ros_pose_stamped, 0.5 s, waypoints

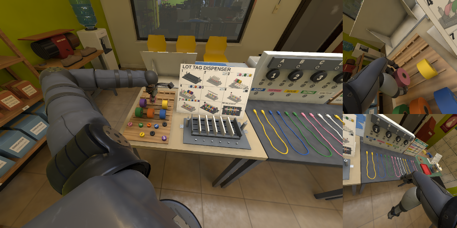R 532 -256 365, 0 0 -100, 100 0 0, 96, tips 15 -12 123, 21 106 124, 4 106 125, -13 107 122, -28 104 102. L 431 561 88, -14 14 -98, -72 -69 0, 31, tips 16 -16 124, 16 -83 125, 6 -43 68, -10 -40 61, -21 -39 55. Base. Head 46 45. Camera 107 59 541, 49 50 -71, 72 -70 0
right_pose: {position: {x: 0.5320, y: -0.2557, z: 0.3649}, orientation: {x: -0.707, y: -0.707, z: 0.000, w: 0.001}}
right_gripper: {position: 0.0960}
right_thumb: {thumb_x: 0.0150, thumb_y: -0.0120, thumb_z: 0.1231}
right_index: {index_x: 0.0211, index_y: 0.1056, index_z: 0.1242}
right_middle: {middle_x: 0.0039, middle_y: 0.1063, middle_z: 0.1253}
right_ring: {ring_x: -0.0125, ring_y: 0.1067, ring_z: 0.1216}
right_little: {little_x: -0.0281, little_y: 0.1044, little_z: 0.1022}
left_pose: {position: {x: 0.4309, y: 0.5609, z: 0.0877}, orientation: {x: -0.916, y: 0.390, z: 0.091, w: 0.039}}
left_gripper: {position: 0.0315}
left_thumb: {thumb_x: 0.0157, thumb_y: -0.0165, thumb_z: 0.1244}
left_index: {index_x: 0.0164, index_y: -0.0834, index_z: 0.1253}
left_middle: {middle_x: 0.0065, middle_y: -0.0426, middle_z: 0.0676}
left_ring: {ring_x: -0.0095, ring_y: -0.0400, ring_z: 0.0609}
left_little: {little_x: -0.0207, little_y: -0.0394, little_z: 0.0550}
base: {forward: 0.0000, left: 0.0000, turn_left: 0.000}
head: {pan: 0.802, tilt: 0.794}

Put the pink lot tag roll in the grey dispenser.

right_pose: {position: {x: 0.5319, y: -0.2558, z: 0.3650}, orientation: {x: -0.707, y: -0.707, z: 0.000, w: 0.001}}
left_pose: {position: {x: 0.4534, y: 0.4835, z: 0.1477}, orientation: {x: -0.916, y: 0.390, z: 0.091, w: 0.039}}
left_gripper: {position: 0.0165}
left_thumb: {thumb_x: 0.0165, thumb_y: -0.0352, thumb_z: 0.1207}
left_index: {index_x: 0.0174, index_y: -0.0632, index_z: 0.1226}
left_middle: {middle_x: 0.0065, middle_y: -0.0440, middle_z: 0.0637}
left_ring: {ring_x: -0.0096, ring_y: -0.0410, ring_z: 0.0572}
left_little: {little_x: -0.0212, little_y: -0.0408, little_z: 0.0518}
base: {forward: 0.0000, left: 0.0001, turn_left: 0.000}
head: {pan: 0.799, tilt: 0.794}
